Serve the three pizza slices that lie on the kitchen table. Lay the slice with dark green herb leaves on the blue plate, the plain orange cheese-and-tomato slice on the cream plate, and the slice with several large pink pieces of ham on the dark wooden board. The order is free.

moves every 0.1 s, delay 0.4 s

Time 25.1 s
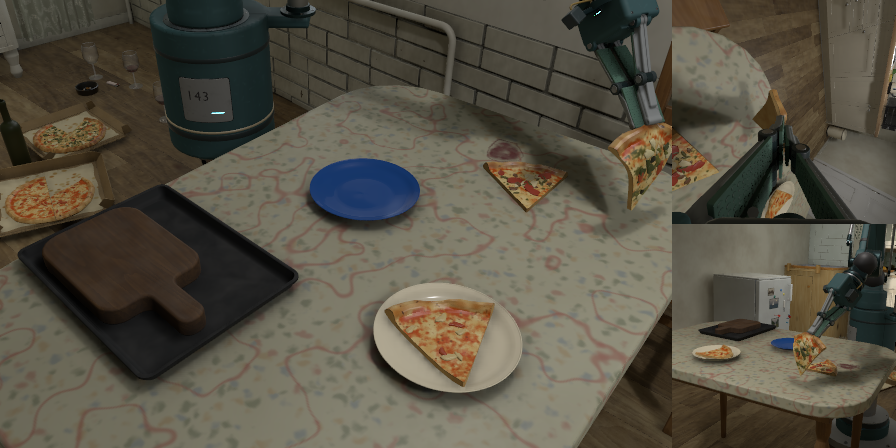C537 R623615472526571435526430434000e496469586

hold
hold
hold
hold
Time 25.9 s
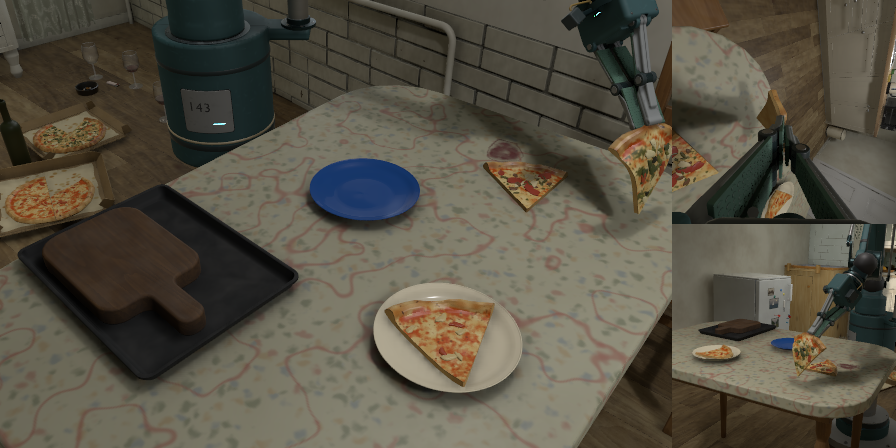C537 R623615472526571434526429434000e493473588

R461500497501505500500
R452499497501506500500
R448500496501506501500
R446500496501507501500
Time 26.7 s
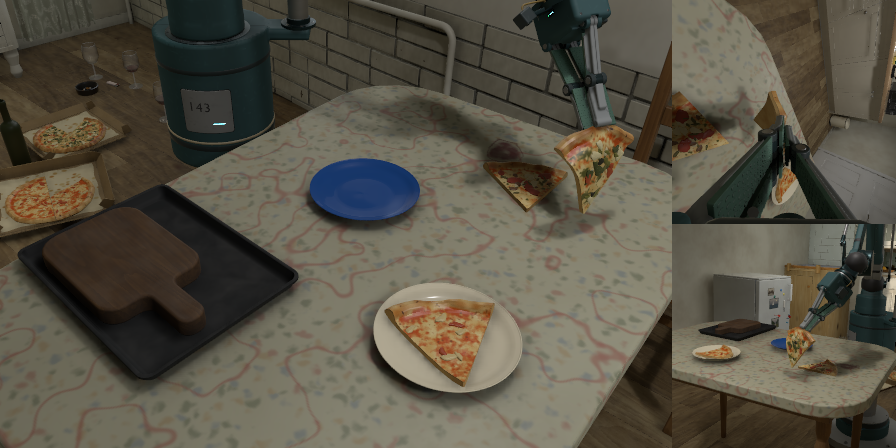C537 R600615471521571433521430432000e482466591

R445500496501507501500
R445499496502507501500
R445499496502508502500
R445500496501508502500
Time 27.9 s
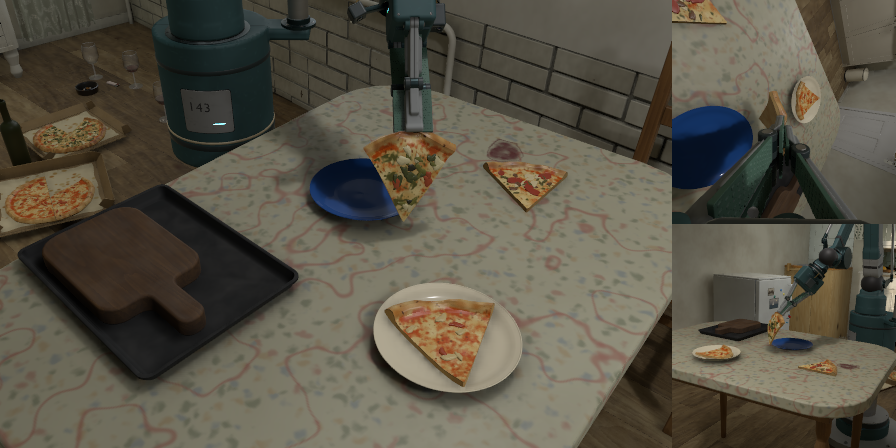C537 R527615466502576435500435424000e450453600

hold
R500500500
R500500500500501501500
R500500500
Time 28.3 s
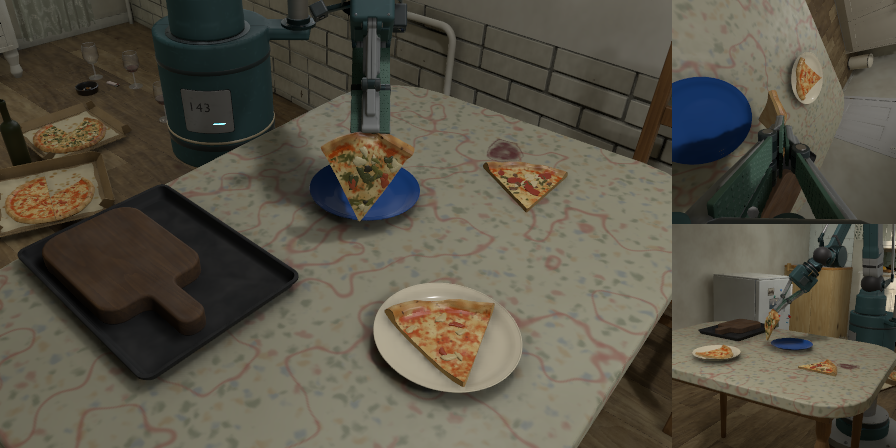C537 R513615465498577436495436423000e445452602

hold
hold
R501505504
R503513510
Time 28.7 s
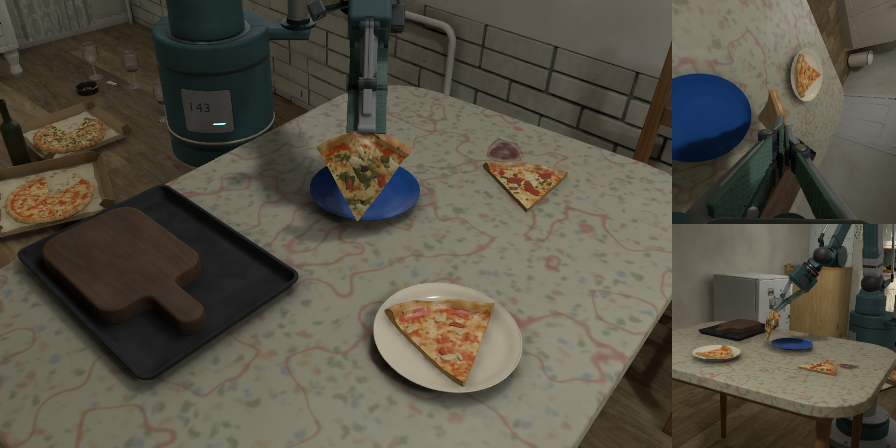C537 R512615465496576436495436424000e445452602

R504516518
R503515526
R501514531
R502515532
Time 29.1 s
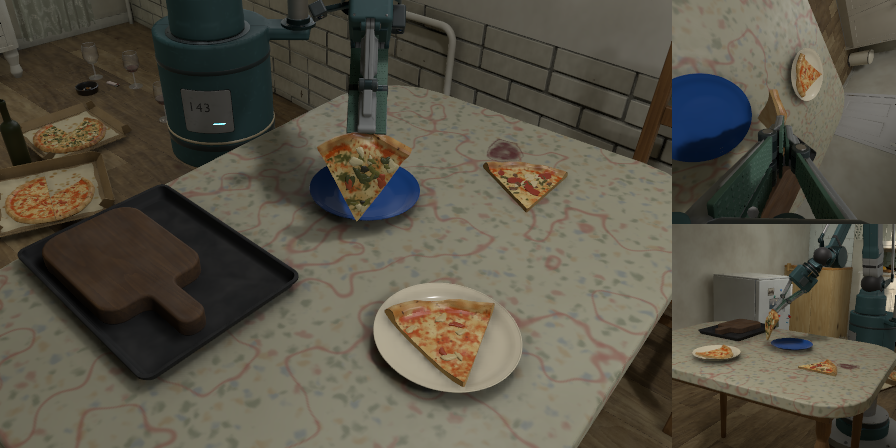C537 R512616466496577436495436424000e445452602

R502518531
R502523529
R502526527e513507495
R502528525
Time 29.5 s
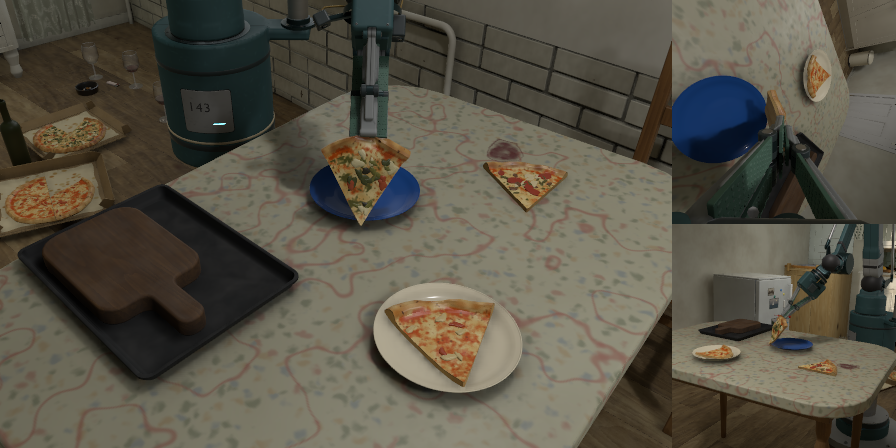C537 R513623477496576435495435424000e448452602

R502530522
R501531519
R501529516
R501526513
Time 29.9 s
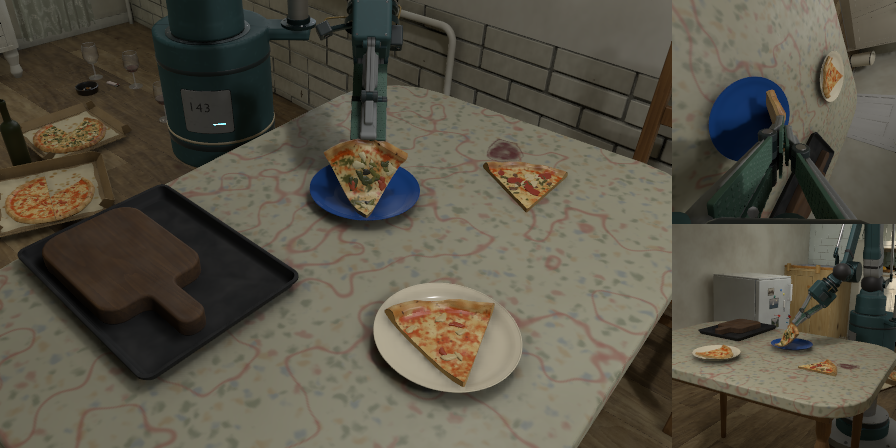C537 R514632490496575434495434425000e454454601

R501521510
R501516507503500501520
R500509504
R500503502
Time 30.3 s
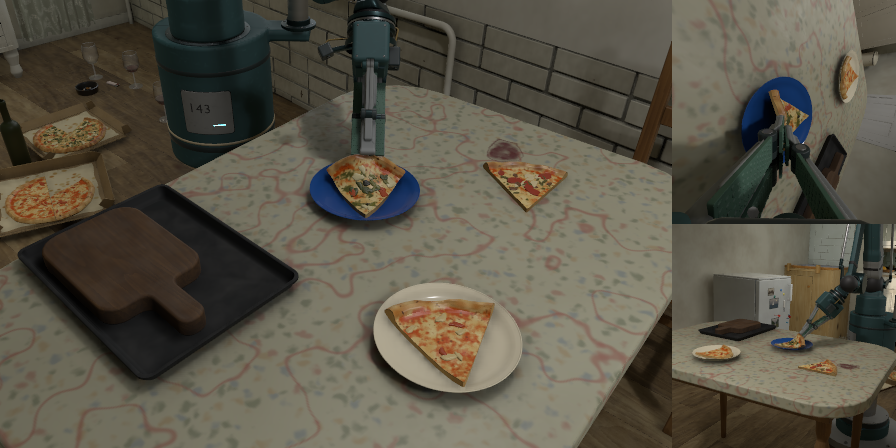C537 R515646498496575434495434425000e465459594

hold
hold
hold
hold
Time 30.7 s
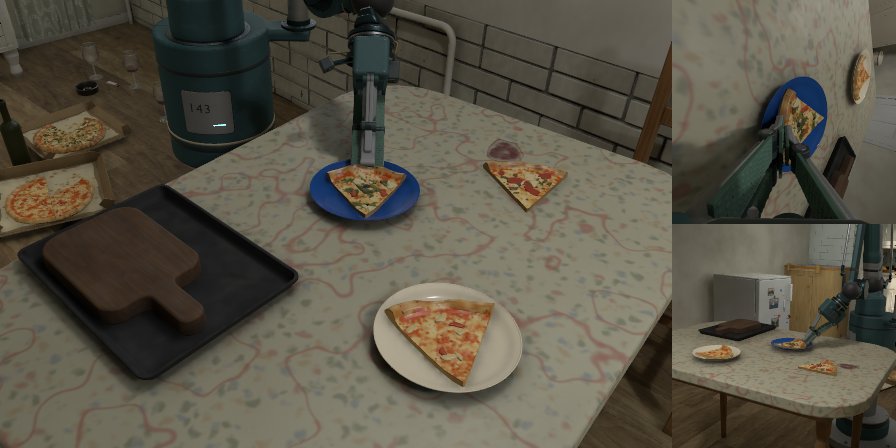C537 R515653502496576435496435424000e472463590

hold
R500494501
R501486502500500500509
R500478500
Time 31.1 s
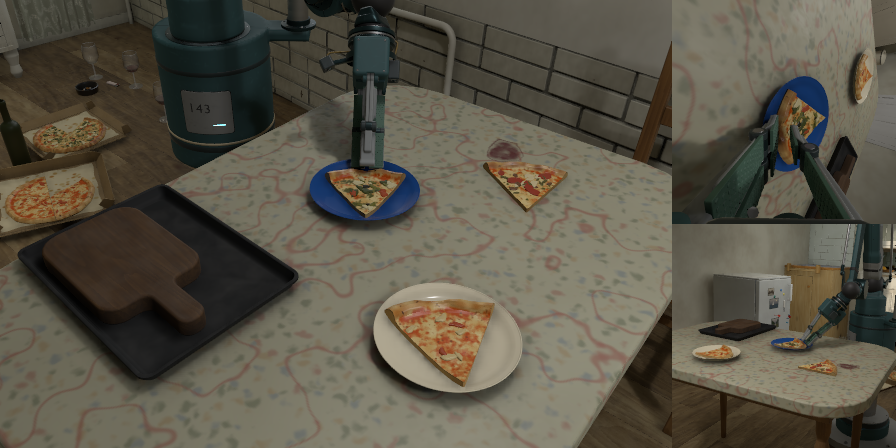C537 R515653502496577436495436424020e471463590

R501473495
R501476493
R502484492
R501492494
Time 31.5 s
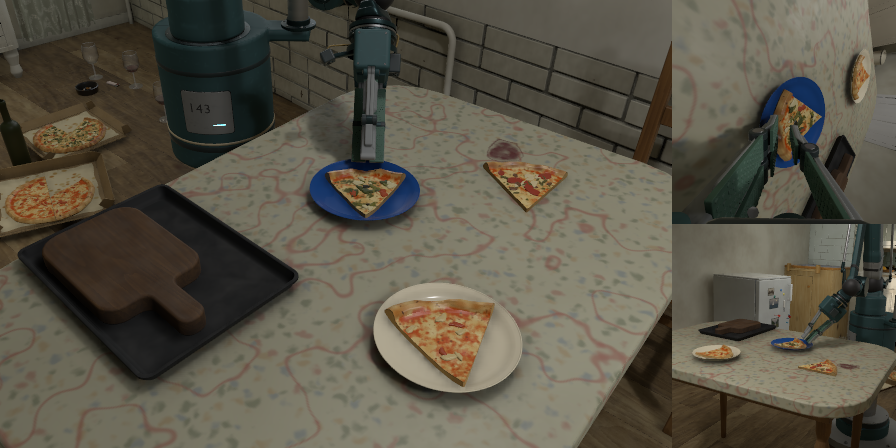C537 R515648503496577436495436423020e468461593

hold
hold
hold
R505500497
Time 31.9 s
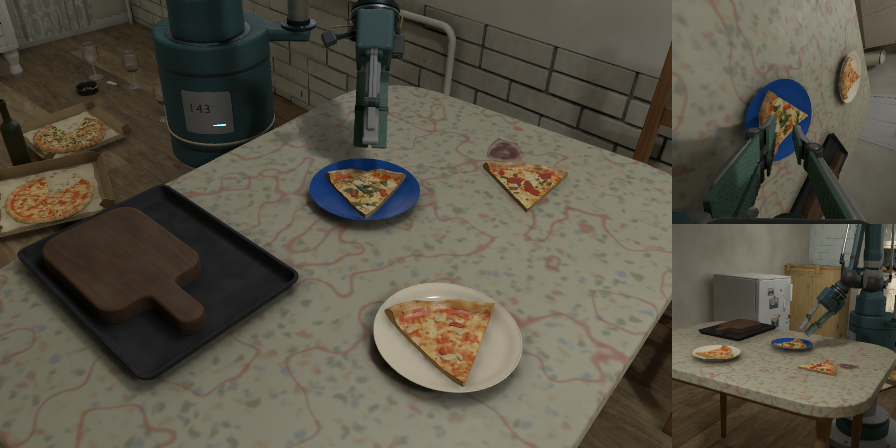C537 R516639500496577437495437423029e459456600

R511501494500501500500
R521502491501502500500
R530502488
R539502487501502500500
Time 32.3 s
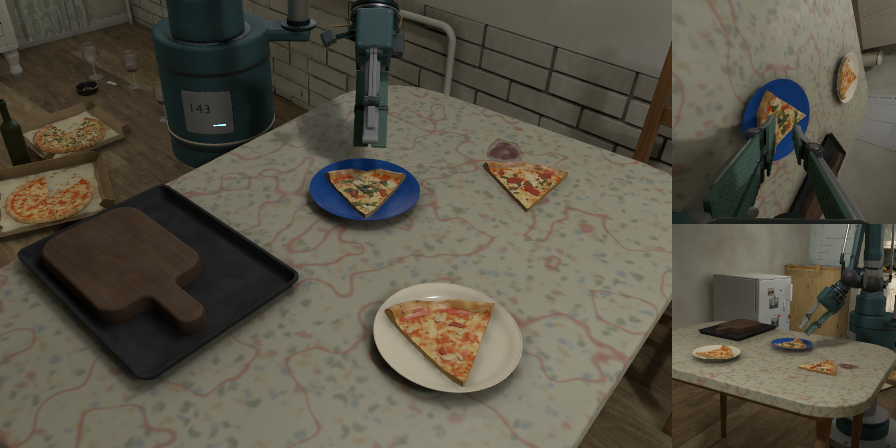C537 R516639499496577436495436423029e458456600

R545502488501502499500
R548503492502502499500
R548503497502502499500
R549503503501502499500
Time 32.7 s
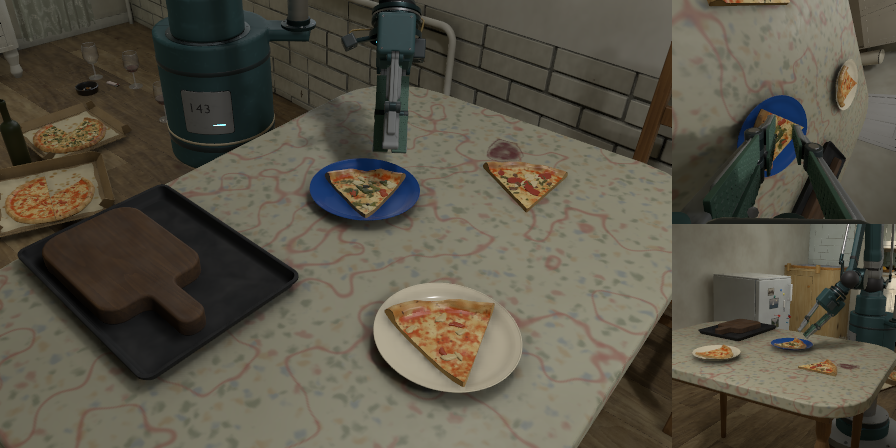C537 R527640495494577437494437423029e464458597

R548503507501502499500
R548503511501502499500
R546503515501502499500
R545503519501501499500
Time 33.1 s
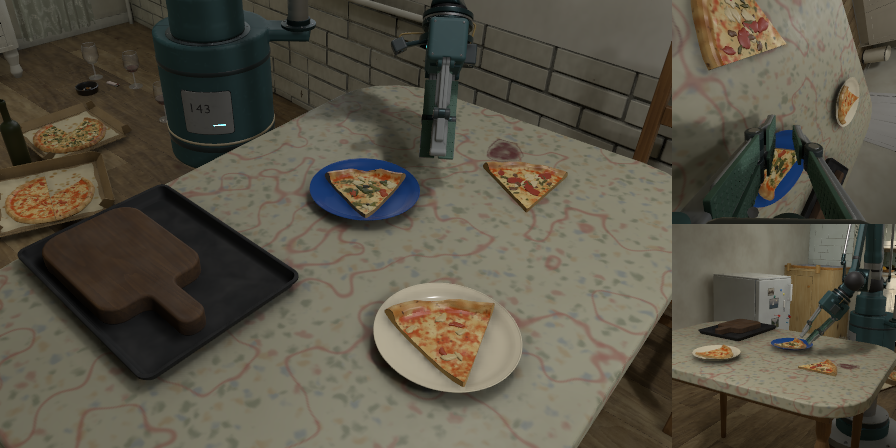C537 R548641492491579439490439422029e475463593

R543503523502501498500
R541503527502502498500
R538503528502502499500
R533502527502501499500
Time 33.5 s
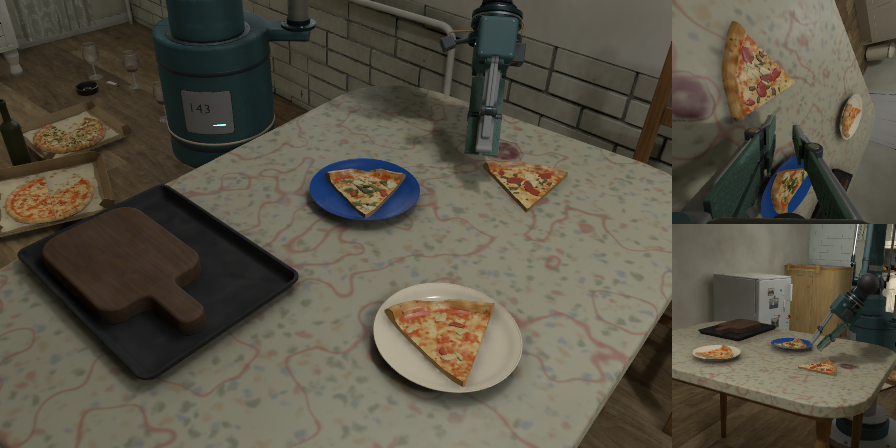C537 R569642498489580441487440421029e487469593

R526502524502501499500
R518501518
R511501510501500499500
R504500505
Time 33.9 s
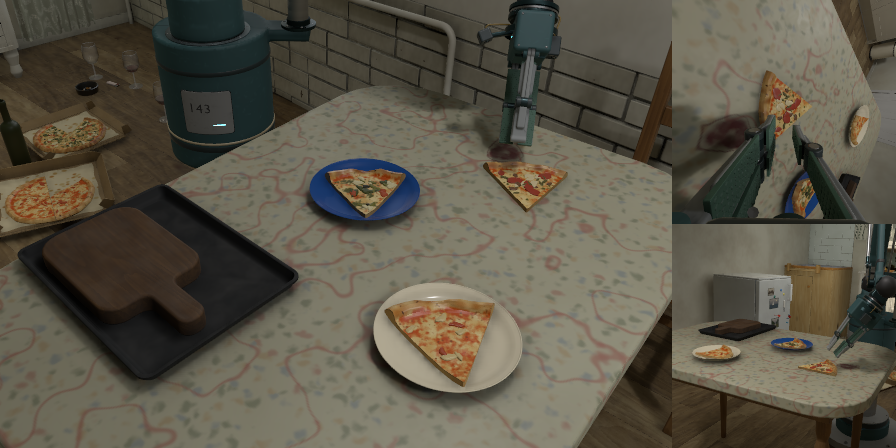C537 R585643508488581443484441421029e497473597

hold
hold
hold
hold
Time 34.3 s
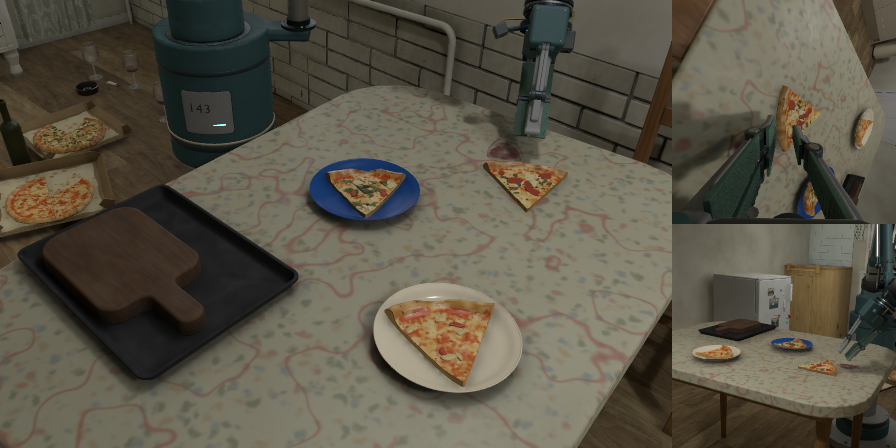C537 R595644516487582444482443420029e501475600

hold
R499513495
R498525491
R498527489
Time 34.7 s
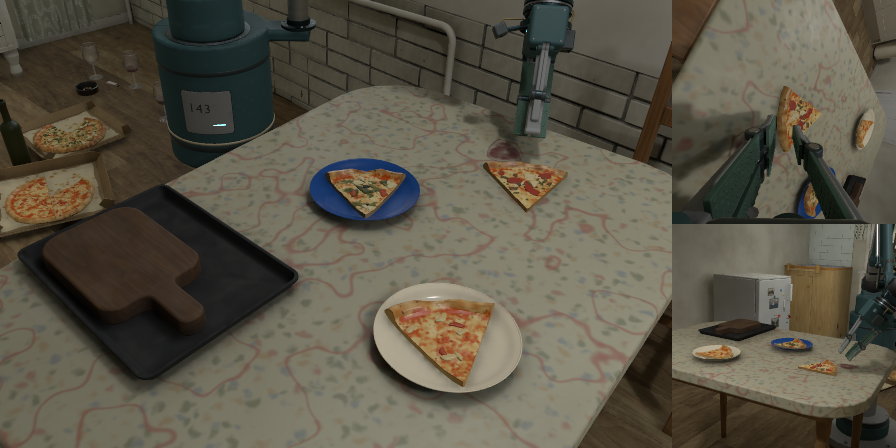C537 R594644516488582444482443420029e501475600

R498520491
R498514490
R497508490501500500496
R497504489
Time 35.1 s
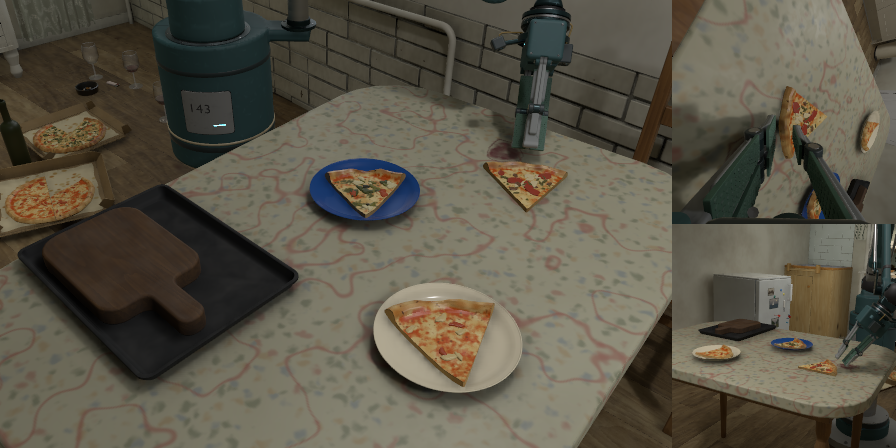C537 R594651514488582444482443420029e504478597

R498505488500500500485
R498506492
R500504499499500500493
R500505502
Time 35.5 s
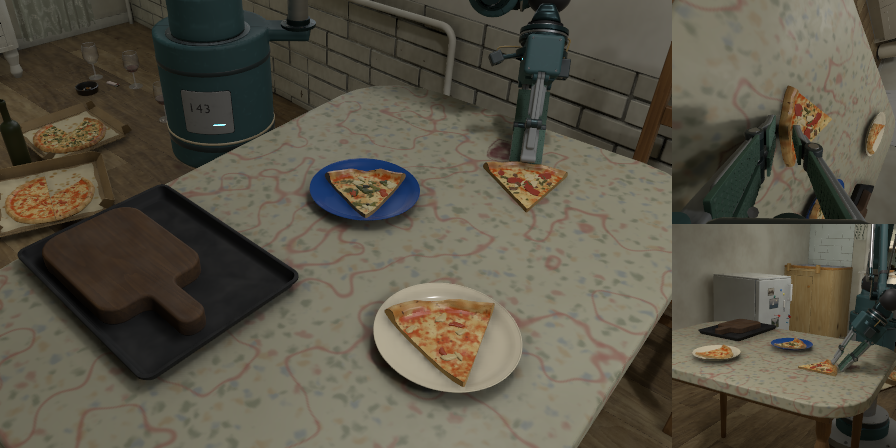C537 R593655510488583445482444419029e507481594

R501504502499500500497
R501504501
hold
hold
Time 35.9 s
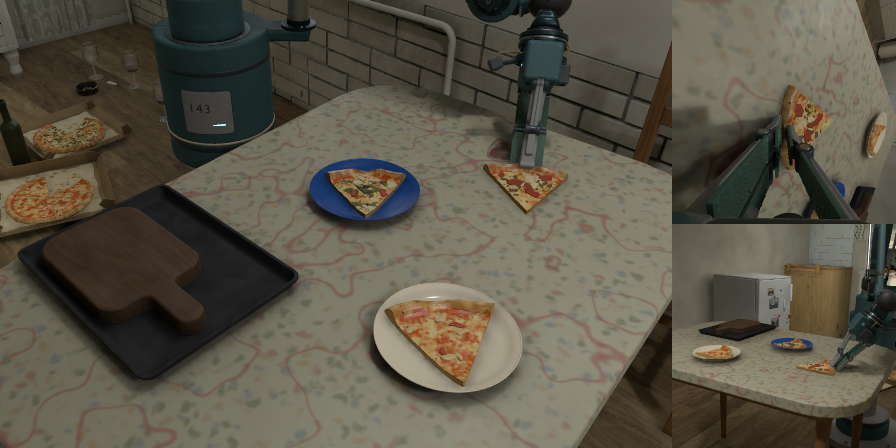C537 R592657508488582445482443420008e508482592

hold
hold
hold
hold
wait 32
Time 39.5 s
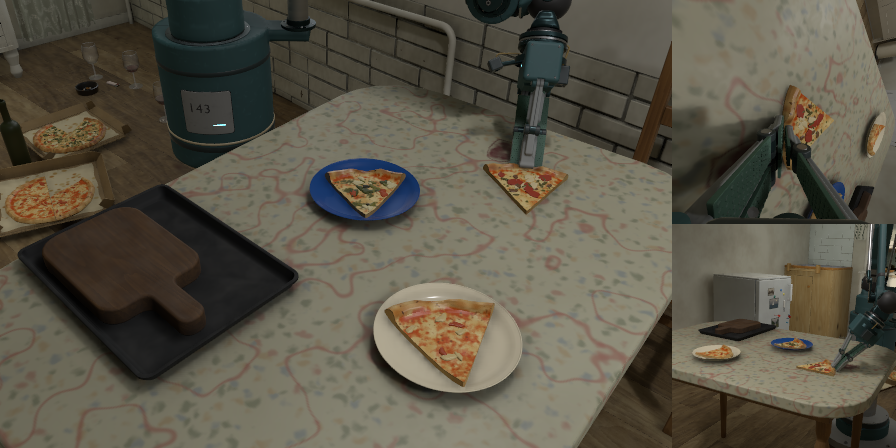C537 R592658508488582444482443420002e509483592

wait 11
R500500500
R500495499
R500484498
R500472497
R498463495498500500500
R498456493495500501500
R498452491494500501500
R498451490493500501500
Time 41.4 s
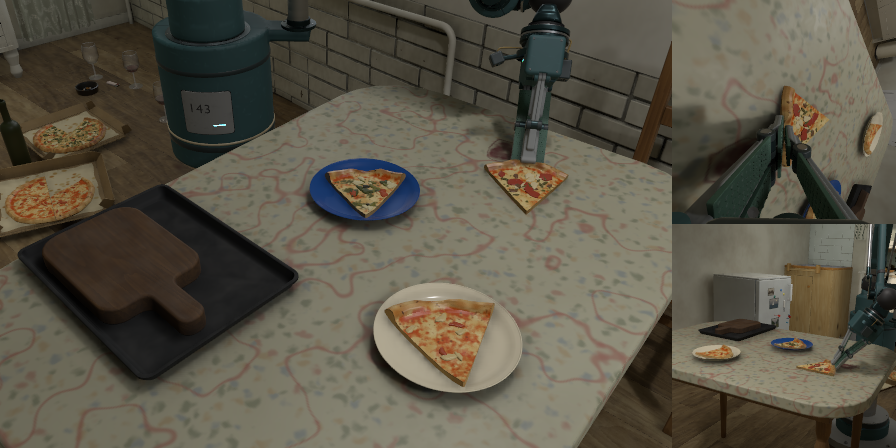C537 R592653507488582444482443420003e507481593

R497455489492500501500
R497461490493500502500
R498469491494500502500
R499479495
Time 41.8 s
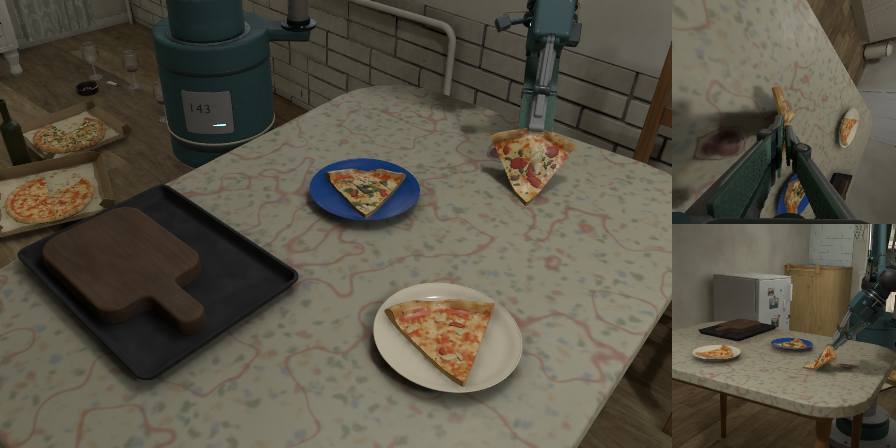C537 R592633504486579441482439423003e497473597

R499489497497499500500
hold
R500499500498500500500
hold
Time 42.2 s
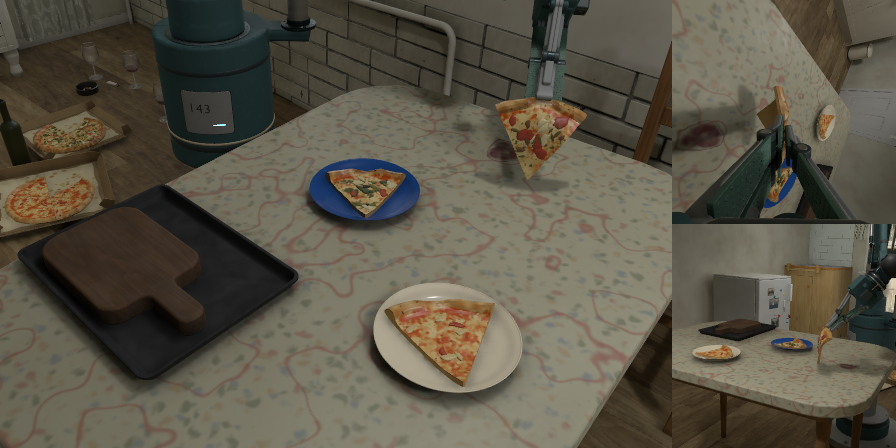C537 R591617500485575435484433427003e489468601

R500500500
hold
R498500496
R494499492
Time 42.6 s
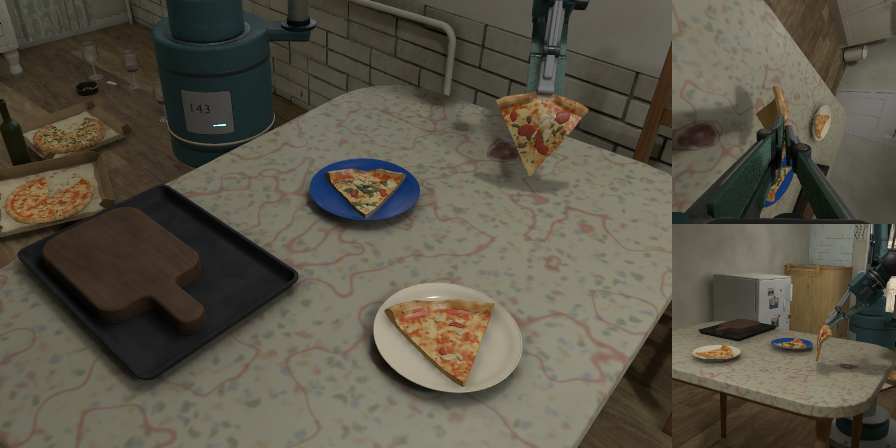C537 R591615500485573434484432429003e488467602

R487499482500498500500
R480499472500497500500
R473499464500497500500
R469498461499496500500
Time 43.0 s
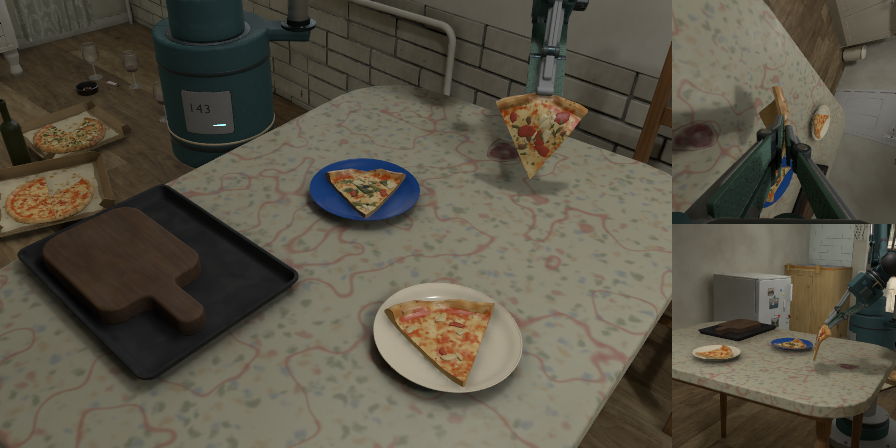C537 R590616498485573433484432429003e488467601

R466498459499496500500
R466498460499496500500
R465497460499496500500
R463497462499496500500
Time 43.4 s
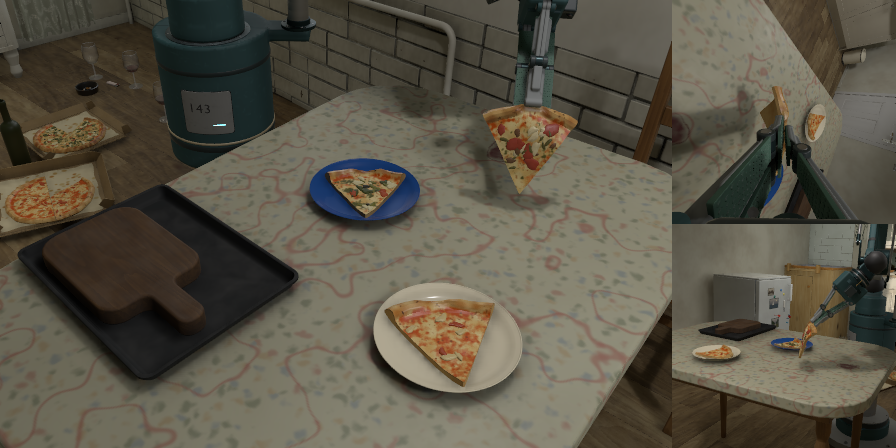C537 R580615485488573433487432428003e483465598

R461497464499496500500
R460497465499496500500
R458498466499496500500
R457498468498496500500
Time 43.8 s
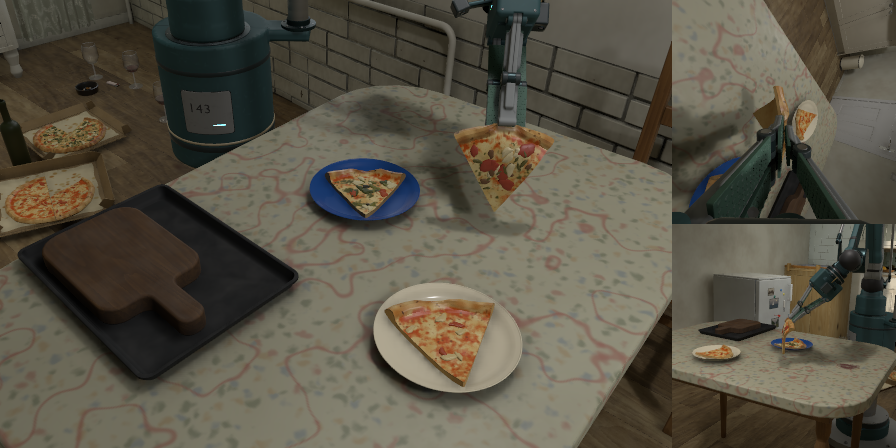C537 R565614467492573432492432427003e475463593

R456497470498497500500
R456498471499497500500
R454498472499496500500
R453497474499496501500
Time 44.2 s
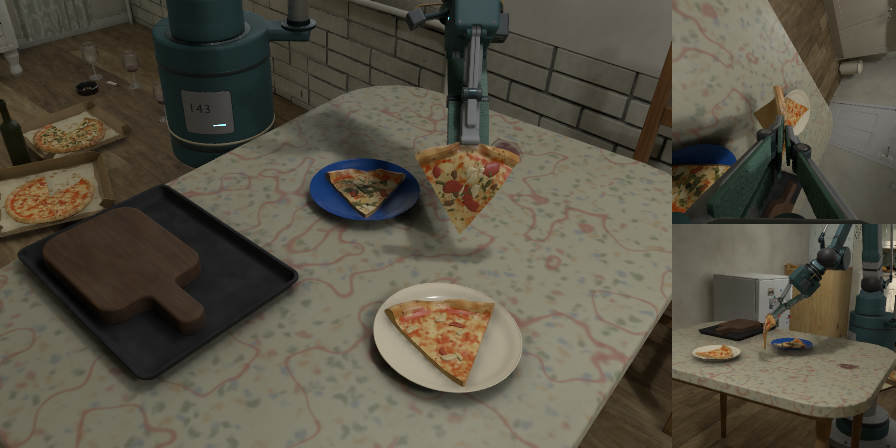C537 R547613452497573432496432427003e465461589

R453497476499497501500
R453498476499497500500
R452498477499497500500
R452498477499497501500
